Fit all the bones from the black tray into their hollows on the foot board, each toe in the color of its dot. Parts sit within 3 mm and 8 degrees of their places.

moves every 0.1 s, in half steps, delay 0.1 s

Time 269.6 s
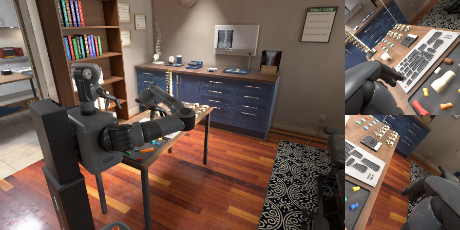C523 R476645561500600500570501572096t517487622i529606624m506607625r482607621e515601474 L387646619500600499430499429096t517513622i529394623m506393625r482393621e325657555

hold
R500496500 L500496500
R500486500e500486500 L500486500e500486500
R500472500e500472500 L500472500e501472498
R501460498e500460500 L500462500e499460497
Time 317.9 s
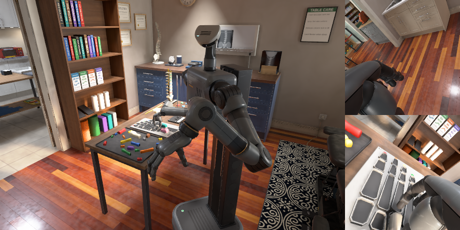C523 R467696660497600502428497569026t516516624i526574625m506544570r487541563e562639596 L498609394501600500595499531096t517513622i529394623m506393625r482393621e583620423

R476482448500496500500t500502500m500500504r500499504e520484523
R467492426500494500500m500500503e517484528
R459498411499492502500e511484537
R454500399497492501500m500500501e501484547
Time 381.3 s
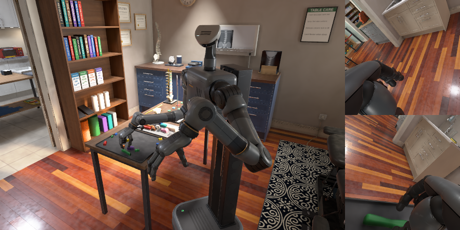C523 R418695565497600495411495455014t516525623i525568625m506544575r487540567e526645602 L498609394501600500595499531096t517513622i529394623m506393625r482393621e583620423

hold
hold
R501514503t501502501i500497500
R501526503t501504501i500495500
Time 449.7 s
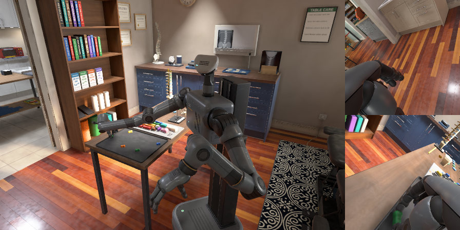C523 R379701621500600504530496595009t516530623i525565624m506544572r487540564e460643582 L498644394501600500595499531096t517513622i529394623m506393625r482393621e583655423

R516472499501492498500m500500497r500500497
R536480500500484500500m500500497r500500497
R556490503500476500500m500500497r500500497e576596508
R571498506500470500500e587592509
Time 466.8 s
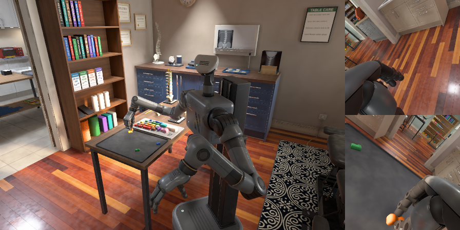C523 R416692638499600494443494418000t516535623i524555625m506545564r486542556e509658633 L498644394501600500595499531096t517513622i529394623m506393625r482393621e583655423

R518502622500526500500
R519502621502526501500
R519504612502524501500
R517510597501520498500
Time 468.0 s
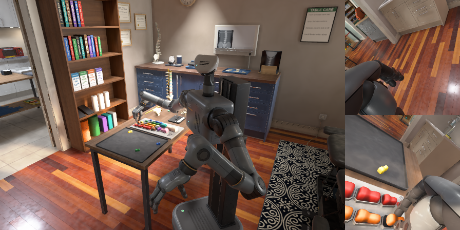C523 R422697679497600494421494438000t516535623i524555625m506545564r486542556e505649639 L498644394501600500595499531096t517513622i529394623m506393625r482393621e583655423

R502516496
R501512498
hold
R500502500t504509497m500500499
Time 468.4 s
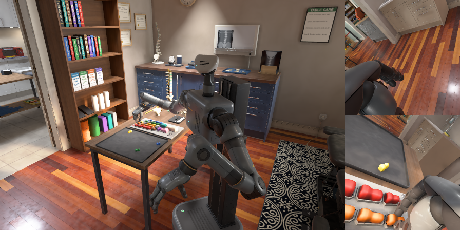C523 R422700678496600495420494440000t516535623i524555625m506545564r486542556e506650639 L498644394501600500595499531096t517513622i529394623m506393625r482393621e583655423

hold
R500500500
Rt502507498i499493497
Rt501503499i500497499
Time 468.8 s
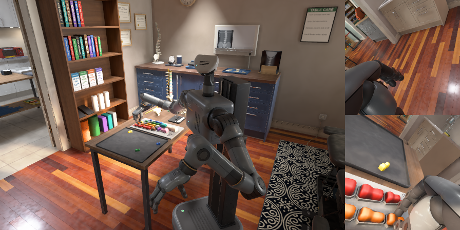C523 R422700678496600495420494440000t517535623i524555624m506545563r486542556e506650639 L498644394501600500595499531096t517513622i529394623m506393625r482393621e583655423

Rt499500500i500501500
Rt500499500i500501500
Rt500498500i500502500
Rt500497500i500502500
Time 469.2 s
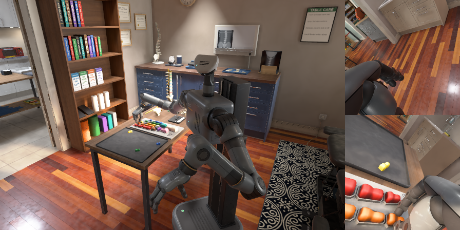C523 R422700678496600495420494440001t516534623i524557625m506545563r486542556e506650639 L498644394501600500595499531096t517513622i529394623m506393625r482393621e583655423

Rt500494500i501507500m500500502r500499502
R500492500t500495500m500500506r500499505
R500484500m500498507r500499505
R502476501i500502500m500499507r500499506
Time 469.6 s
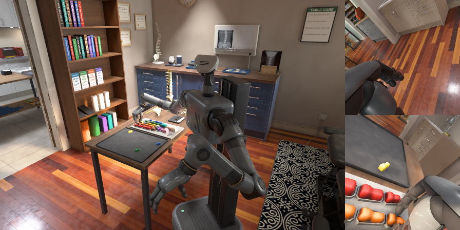C523 R422699678496600495420494440009t516528623i525563625m506544567r487541560e506650639 L498644394501600500595499531096t517513622i529394623m506393625r482393621e583655423

R502476501m500500505r500499505
R500482500m500501504r500499504
hold
Rr500500501
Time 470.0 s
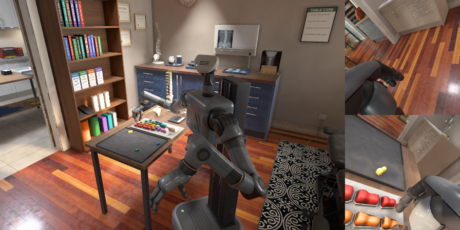C523 R422695678496600495420494440010t516528623i525565625m506544574r487540566e507650639 L498644394501600500595499531096t517513622i529394623m506393625r482393621e583655423

Rr500500501
L500498500
R500490500e497494496 L500490500e500490500
R500474500e497476496 L500474500e500474500
R500458500e498460499 L500458500e500460500
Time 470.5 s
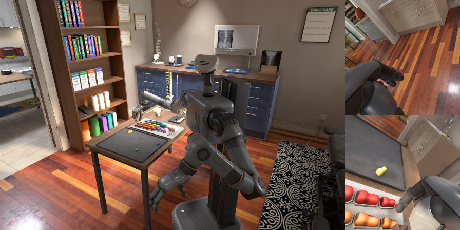C523 R422693678496600495420494440010t516528623i525565625m506544575r487540567e506647639 L498642394501600500595499531096t517513622i529394623m506393625r482393621e582653422

R500450500e502454501 L500450500e497454496
R500448500e502456501 L500450500e497454496
R500452500e500458500 L501452498e499456497
R500458500e500458500 L500460500e500460500
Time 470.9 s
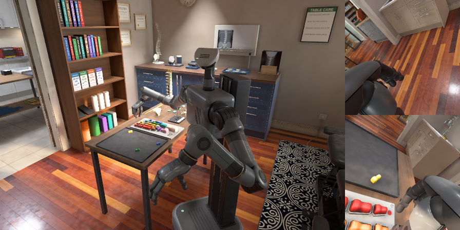C523 R422682678496600495420494440010t516528623i525565625m506544575r487540567e507638639 L498631394501600500595499531096t517513622i529394623m506393625r482393621e582642422

R500470500e498460499 L500472500e504464506
Re499476497 L502486501e505480507
hold
hold
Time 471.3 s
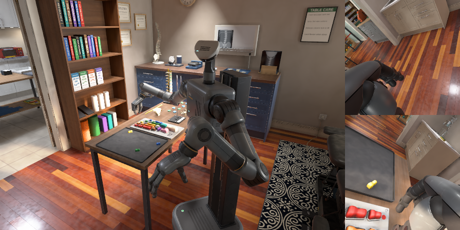C523 R422677678496600495420494440010t516528623i525565625m506544575r487540567e506632639 L498626394501600500595499531096t517513622i529394623m506393625r482393621e583638423

hold
hold
R504500473500494500500t500497500i500503500 L500500500
R509504444500490500500
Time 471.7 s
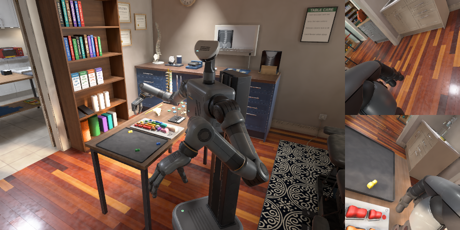C523 R422677678496600495420494440011t516527623i525565625m506544575r487540567e508634639 L498626394501600500595499531096t517513622i529394623m506393625r482393621e583638423

R512510417500484500500
R513512395500478500500
R516514385498476499500
R515514383498476499500
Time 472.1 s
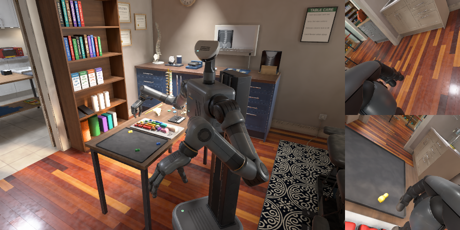C523 R425680658497600495429495430015t516525623i525567625m506544575r487540567e517643634 L498626394501600500595499531096t517513622i529394623m506393625r482393621e583638423

R514514385498476499500
R516514385498476499500
R516514385498478499500
R515516383498476499500
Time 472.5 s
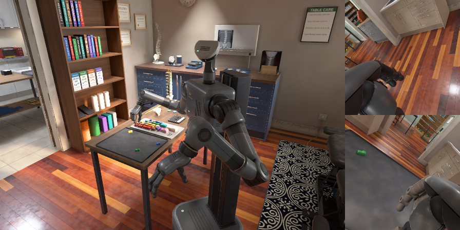C523 R429683633498600495443495418015t516525623i525567625m506544575r487540567e523649628 L498626394501600500595499531096t517513622i529394623m506393625r482393621e583638423

R514516385500476500500
R513516386500478500500
R514518385498478499500
R515518387498476499500
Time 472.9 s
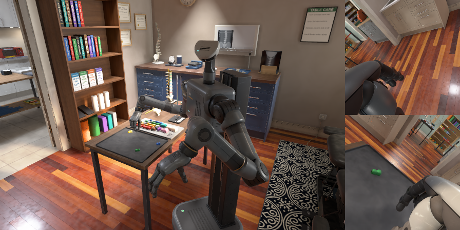C523 R432686608499600495457495410015t516525623i525567625m506544575r487540567e526653623 L498626394501600500595499531096t517513622i529394623m506393625r482393621e583638423

R516518385498476499500
R515520387498478499500e492516471
R513524395498478499500e488516470
R512526408500482500500e488514474
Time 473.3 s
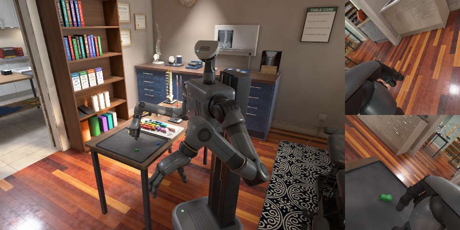C523 R435690583501600494474494404015t516525623i525567625m506544575r487540567e524656617 L498626394501600500595499531096t517513622i529394623m506393625r482393621e583638423

R508526428500486500500e490510480
R507522454498490499500
R504514478
hold
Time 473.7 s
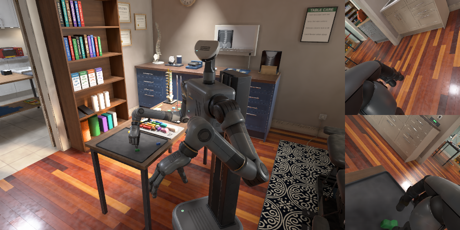C523 R437696569502600494483494402015t516525623i525567625m506544575r487540567e522658614 L498626394501600500595499531096t517513622i529394623m506393625r482393621e583638423

hold
hold
R500516504502500501500t501502500i500498500
R501530507501498503500t501504500i500496500
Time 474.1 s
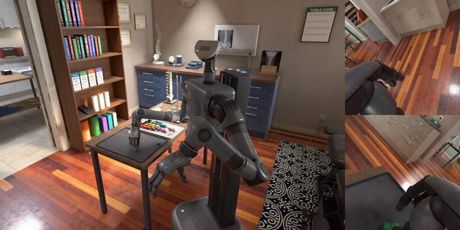C523 R437696570502600494483494402015t516525623i525567625m506544575r487540567e523658614 L498626394501600500595499531096t517513622i529394623m506393625r482393621e583638423

R499530506i500496500
R499524502t500503501i500496500
R500512500t500502501i500496500
R500504500t500503500i500496500
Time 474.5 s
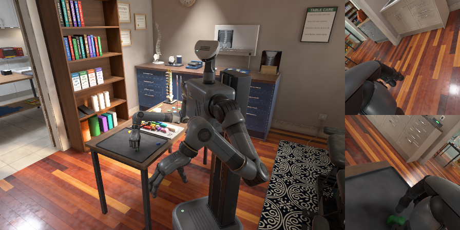C523 R437702570501600494484494401008t517529623i525563625m506544575r487540567e523658614 L498626394501600500595499531096t517513622i529394623m506393625r482393621e583638423

Rt500505500i500495500
Rt500505500i500495500
Rt500504500i500495500
Rt500501500i500499500
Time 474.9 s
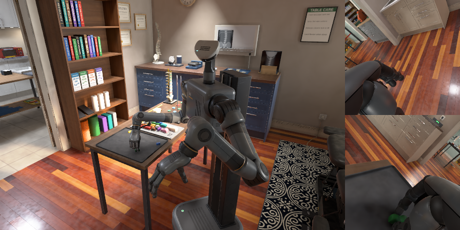C523 R437702570501600494484494401002t517533624i524558625m506544575r487540567e523658614 L498626394501600500595499531096t517513622i529394623m506393625r482393621e583638423

Rt501504498i500496498m500500499r500500499
Rt501509497i499492496m500500497r500500497
R500492500t501511497i499490496
R501482503501502498500t501510497m500500497r500500497
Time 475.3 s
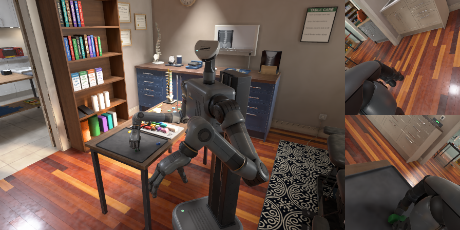C523 R437702570501600494484494401000t517534623i524557624m506544573r487540565e523658614 L498626394501600500595499531096t517513622i529394623m506393625r482393621e583638423

R500468509501508498500m500500497r500500497
R501462516500516500500m500500497r500500497
R505462531501532498500m500500497r500500497
R506466547502548496500e547504494
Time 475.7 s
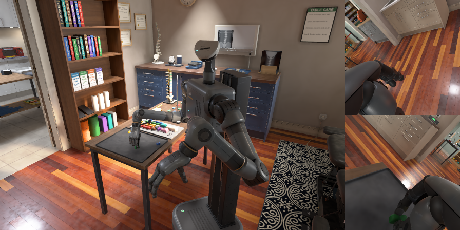C523 R437695573501600495475495403000t516535623i524557624m506544569r487540561e527658615 L498626394501600500595499531096t517513622i529394623m506393625r482393621e583638423

R506476561504560497500m500500497r500501497e559506484
R508486571504570497500
R509494573504574497500
R509500573504574497500t503508498m500500497r500501499
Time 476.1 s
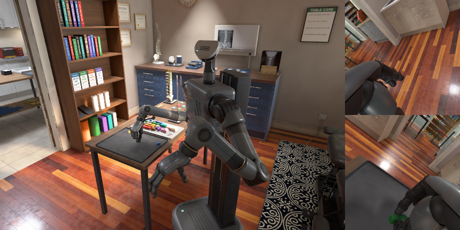C523 R439691587502600496433498426000t516535623i524557624m506544566r487541558e540659611 L498626394501600500595499531096t517513622i529394623m506393625r482393621e583638423

R506500574504574495500
R506500574506574496500e539498479
R507502572505574498500m500501499r500501499e537490498
R509500573505576498500e531488509
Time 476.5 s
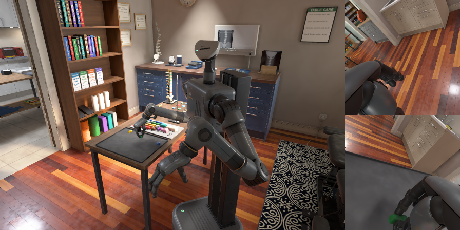C523 R440691603503600498404502473000t517534623i524556624m506544563r487542557e549658606 L498626394501600500595499531096t517513622i529394623m506393625r482393621e583638423

R507500572505574498500e521492508
R505500572504574500500e508498502
R506502574504574500500e498500504
R506502574505574498500e486506493
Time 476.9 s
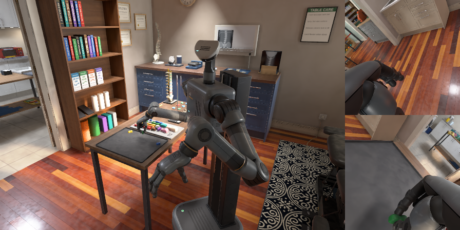C523 R442690619502600499404503528000t517534623i524556624m506545563r486543556e552657607 L498626394501600500595499531096t517513622i529394623m506393625r482393621e583638423

R506502574505576498500e476506499
R507500572505576498500e467510499
R506500574505574498500e454516489
R505500572504574500500e443520481
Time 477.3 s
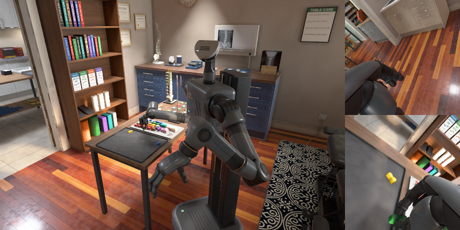C523 R444690635503600500434502575000t517534623i524556624m506545563r486543556e545659606 L498626394501600500595499531096t517513622i529394623m506393625r482393621e583638423

R505502572506576501500e435518482
R506502574507576499500e428514487
R506500574504574500500
R504500573504574500500e412504488
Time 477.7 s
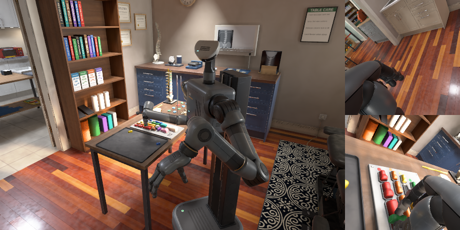C523 R445690652503600502485498599000t517534623i524556624m506545563r486543556e530662603 L498626394501600500595499531096t517513622i529394623m506393625r482393621e583638423

R504500573504576500500
R505500572504576500500
R505500572504574500500
R504502573505574503500
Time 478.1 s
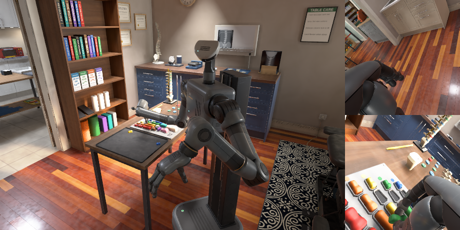C523 R447690668504600503540495592000t517534623i524556624m506545563r486543556e511660604 L498626394501600500595499531096t517513622i529394623m506393625r482393621e583638423

R504508569505570503500
R507514559504562502500
R504522542502544501500
R503528526502526501500
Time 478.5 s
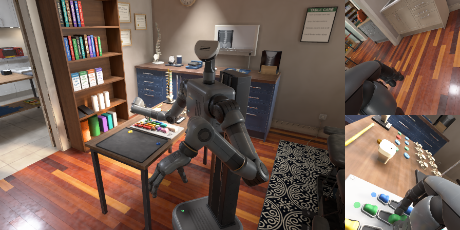C523 R448693682504600504579494561000t517534623i524556624m506545563r486543556e495652609 L498626394501600500595499531096t517513622i529394623m506393625r482393621e583638423

R501520512502510501500
R501506503502502501500
hold
hold
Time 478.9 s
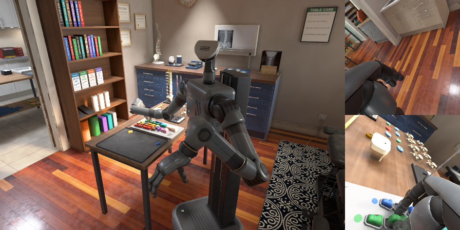C523 R448696684504600505583494555000t517534623i524556624m506545563r486543556e494651610 L498626394501600500595499531096t517513622i529394623m506393625r482393621e583638423

R498508499500498500500
R496518500497494501500
R496520498
R498516499
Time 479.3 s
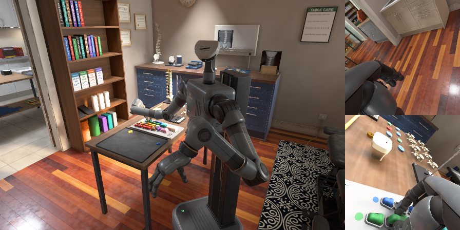C523 R447698684504600504582495557000t517534623i524556624m506545563r486543556e494651610 L498626394501600500595499531096t517513622i529394623m506393625r482393621e583638423

R500510500
hold
hold
hold
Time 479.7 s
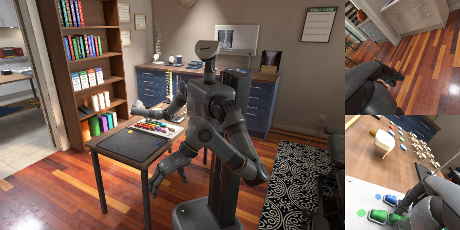C523 R448700684504600504582495557000t516534623i524556624m506545563r486543556e494651610 L498626394501600500595499531096t517513622i529394623m506393625r482393621e583638423

R500502500t502505499i500495499
Rt501500500i500501500
Rt500499500
R500502500t500498500i500502500
Rt500498500i500502500
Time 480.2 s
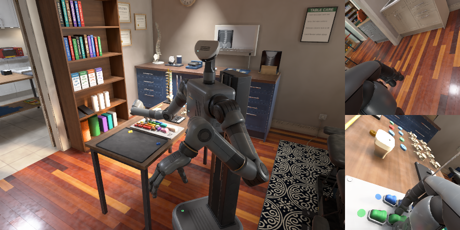C523 R448700684504600504582495557003t516532623i524558624m506545563r486543556e494651610 L498626394501600500595499531096t517513622i529394623m506393625r482393621e583638423

R500500500t500497500i500503500
R500492500t501493500i501509500m500499504r500499504
R498482499500498500500m500500506r500499505
R493472492500494500500m500500506r500499505
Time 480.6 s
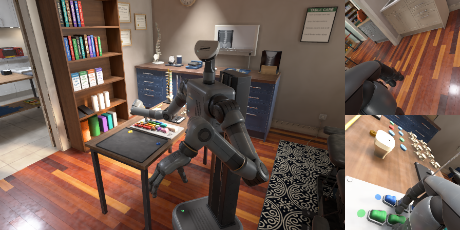C523 R447698684504600504581495558012t517526624i525565625m506544566r487542560e494651609 L498626394501600500595499531096t517513622i529394623m506393625r482393621e583638423

R485468481500488500500m500500506r500499505
R470472465500476500500m500500505r500499505
R458482450500464500500i500501500m500499505r500499504e519518480
R447490436500456500500e522520477
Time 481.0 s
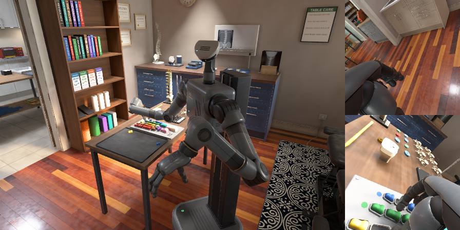C523 R441692677503600505570495571015t517525623i525567625m506544573r487540566e496654606 L498626394501600500595499531096t517513622i529394623m506393625r482393621e583638423

R439496428500450500500
R435500424500448500500
R435500424500446500500
R437500424499448502500
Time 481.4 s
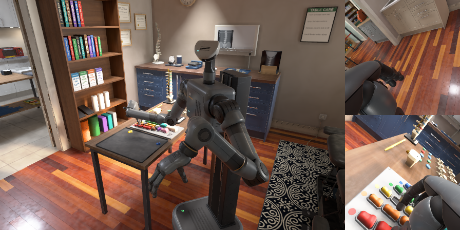C523 R428692660501600506538494592015t517525623i525568625m506544575r487540566e500658601 L498626394501600500595499531096t517513622i529394623m506393625r482393621e583638423

R439502425499448502500
R440504431502452501500
R448508439502458501500
R460516454499468502500
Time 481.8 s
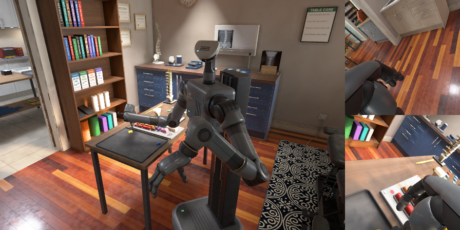C523 R415693645499600506503494600015t517525623i525568625m506544575r487540566e502659597 L498626394501600500595499531096t517513622i529394623m506393625r482393621e583638423

R476522472499480502500
R488516488500490500500
hold
hold
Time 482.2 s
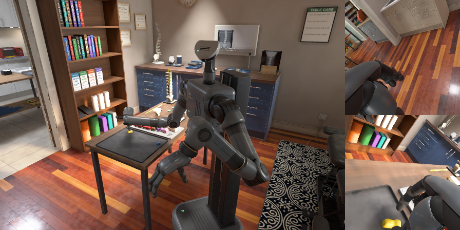C523 R411696641498600506493494600015t517525623i525568625m506544575r487540566e502659596 L498626394501600500595499531096t517513622i529394623m506393625r482393621e583638423

hold
R502514501t500505500i500496500
R501528503
R501528503500498500500i500496500
R501520503t500504500i500496500
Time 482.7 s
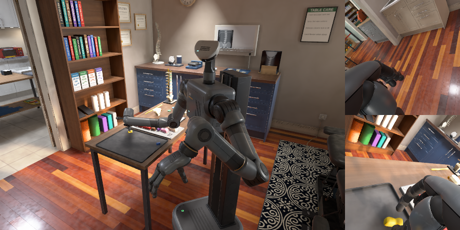C523 R411700642498600506493494600009t517529623i525565625m506544575r487540566e502660596 L498626394501600500595499531096t517513622i529394623m506393625r482393621e583638423

R502512501t500504500i500496500
R500504500t500504500i500496500
Rt500504500i500496500
R500500500t500504500i500496500
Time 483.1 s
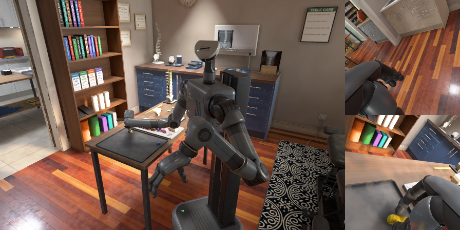C523 R412702642498600506493494600003t517533623i525560625m506544575r487540566e503660596 L498626394501600500595499531096t517513622i529394623m506393625r482393621e583638423

Rt500504500i500496500
Rt500501500i500499500
Rt500504498i499496498m500500499r500500499
R500500500t501508497i500492497m500500497r500500497
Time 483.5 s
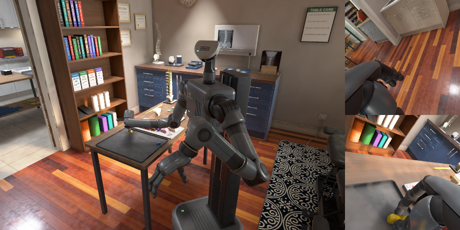C523 R412702642498600506493494600000t517535624i524558625m506544575r487540566e503660596 L498626394501600500595499531096t517513622i529394623m506393625r482393621e583638423

R500494500t501510497i499490496
R501484503500502500500i499491497m500500497r500500497
R505472507499506502500m500500497r500500497e498498508
R511464514499512502500i499491497m500500497
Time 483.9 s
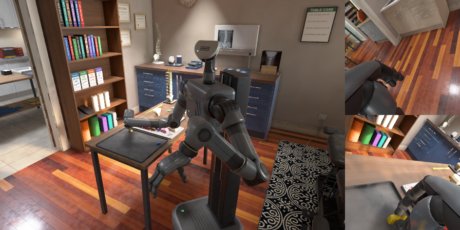C523 R412699642498600506495494600000t516536623i524557624m506544571r487540562e503660597 L498626394501600500595499531096t517513622i529394623m506393625r482393621e583638423

R522466528500522500500m500500497r500500497
R530468544500534500500
R540478555498544499500t503510497i499490496m500500497r500501497
R544486564498550499500
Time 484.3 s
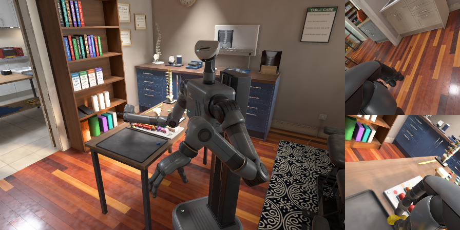C523 R418692651499600505518495598000t516536623i524557625m506544567r487541559e500658598 L498626394501600500595499531096t517513622i529394623m506393625r482393621e583638423

R547494568501552498500m500500497r500501498
R549498568501554498500
R550500567500554500500
R548502566500554500500m500501499r500501499
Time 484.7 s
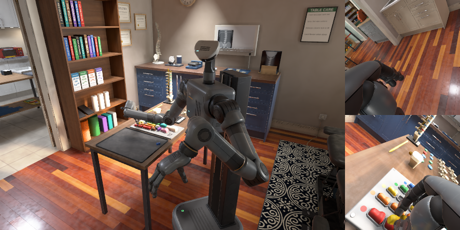C523 R429691666501600505555495583000t516536623i524556624m506544565r487541557e494655602 L498626394501600500595499531096t517513622i529394623m506393625r482393621e583638423

R545506562501550498500
R540512555501544498500
R530520539503530499500
R517524524502518501500
